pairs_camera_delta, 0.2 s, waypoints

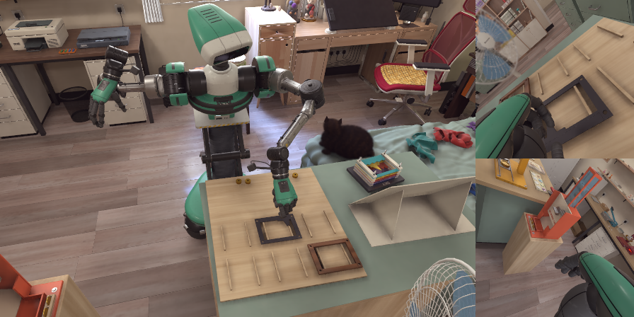R -472 -158 1112, 0 75 66, -50 57 -65, 96, tips 15 -12 123, 21 106 124, 4 106 125, -13 107 122, -28 104 102. L 153 199 1103, 1 75 66, -23 -64 73, 13, tips 17 -27 106, 17 -65 107, 7 -43 74, -10 -41 66, -21 -39 60. Base. Camera 925, 0 -75 -66

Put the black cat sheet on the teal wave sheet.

R: position x=+0 y=+0 z=+0 thumb thumb_x=+0 thumb_y=+0 thumb_z=+0 middle middle_x=+0 middle_y=+0 middle_z=+0 | L: position x=-16 y=+17 z=+2 rotation rx=-0.4 ry=+2.3 rz=+2.3 grip=+1 thumb thumb_x=+1 thumb_y=+0 thumb_z=+0 index index_x=+0 index_y=-2 index_z=+0 middle middle_x=+0 middle_y=+0 middle_z=+0 ring ring_x=+0 ring_y=+0 ring_z=+0 little little_x=+0 little_y=+0 little_z=+0
